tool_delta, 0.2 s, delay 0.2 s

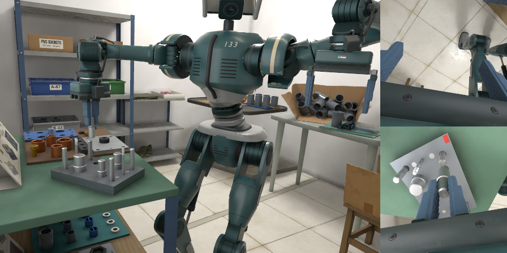R -297 201 877, 0 100 1, 58 -1 82, 15. L 344 82 664, 0 100 0, -83 0 55, 110. Base. Camera 361, 1 22 97, 100 -5 0

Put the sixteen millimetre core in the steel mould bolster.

R474497560500499512485 L500500500 B500500500
